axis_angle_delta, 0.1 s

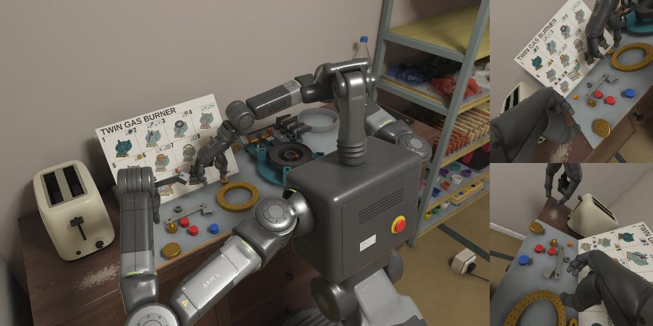R 428 191 133, 0 -1 -100, 30 95 -1, 41, tips 15 19 125, 24 75 125, 7 75 125, -10 40 66, -21 40 59. L 330 412 168, 0 0 -100, -97 26 0, 10, tips 15 -29 124, 15 -65 125, 7 -43 74, -10 -40 66, -21 -39 59. Base. Camera -426 557 847, 71 -40 -59, -53 -85 -5

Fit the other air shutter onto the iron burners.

right position: -1.8 3.6 -2.6; rotation: 0.16 -0.08 -0.98 2.3; gripper: 4.1; thumb: 0.0 0.0 0.0; index: 0.0 0.0 0.0; middle: 0.0 0.0 0.0; little: -0.1 0.0 0.0
left position: 0.0 0.0 0.0; rotation: 0.84 -0.52 -0.13 0.1; gripper: 1.0; thumb: 0.0 0.0 0.0; index: 0.0 0.0 0.0; middle: 0.0 0.0 0.0; ring: 0.0 -0.1 -0.1; little: 0.0 0.0 0.0
base: 0.0 0.0 0.0
